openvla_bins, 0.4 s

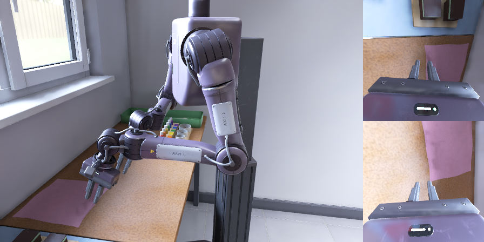R -233 186 1013, -39 90 20, -90 -42 14, 20. L -288 246 841, -36 88 30, -90 -42 15, 20. Base. Camera 606, 1 -95 -33

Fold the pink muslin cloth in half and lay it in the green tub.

107 133 132 132 131 119 116 109 132 132 128 129 120 116 128 128 128
